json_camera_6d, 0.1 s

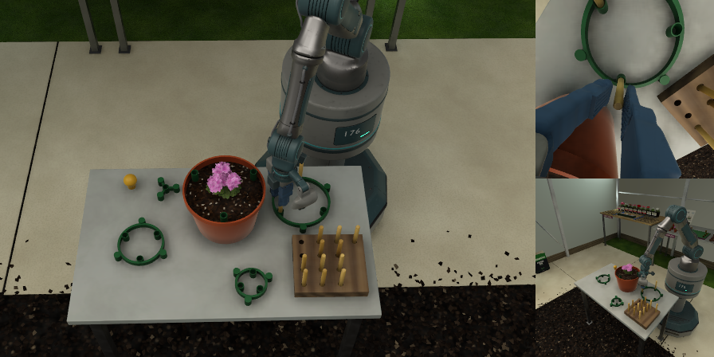R 43 61 1883, -2 58 81, 52 70 -49, 19. Base. Camera 1657, 2 -58 -82
{"arm": {"position": [0.043, 0.061, 1.883], "rotation": [0.852, -0.418, 0.316, 0.524, 0.697, -0.489], "gripper": 0.019}, "base": [0.000, 0.000, 0.000]}

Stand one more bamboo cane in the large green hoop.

{"arm": {"position": [0.045, 0.047, 1.861], "rotation": [0.851, -0.418, 0.317, 0.524, 0.697, -0.489], "gripper": 0.019}, "base": [0.000, 0.000, 0.000]}
